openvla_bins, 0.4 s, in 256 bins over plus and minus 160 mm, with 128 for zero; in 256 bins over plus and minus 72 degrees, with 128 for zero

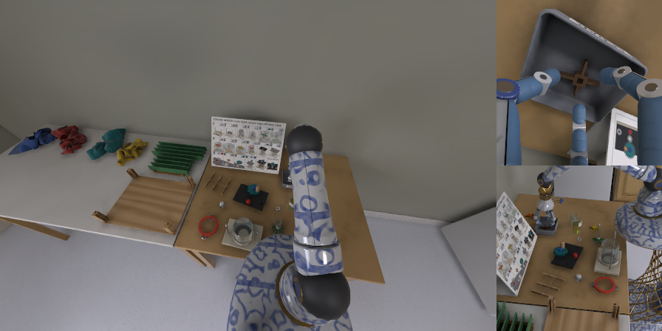R 260 59 941, 0 63 78, -98 -15 12, 51, tips 0 -33 147, 29 17 146, -29 17 147. Base. Camera 813, 0 -64 -77

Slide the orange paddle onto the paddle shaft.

164 95 133 130 144 149 99 128 128 128 128 128 128 129 128 128 128 128 128
